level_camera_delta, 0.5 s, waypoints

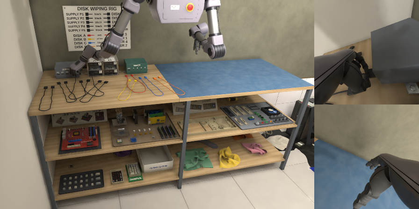R 328 549 1944, 0 100 0, 5 0 100, 96, tips 15 -12 123, 26 105 124, 5 106 125, -16 106 122, -40 102 103. L -582 708 1733, -10 98 17, 82 -2 58, 0, tips 15 -40 108, 21 -51 110, 5 -45 63, -12 -43 56, -28 -40 51. Base. Camera 736, 2 47 88, 100 -3 0

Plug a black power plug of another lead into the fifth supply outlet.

R499499503500500500500 L500499495501501500500t502492496i499510494m500500502r500500501l500500500 B500500500
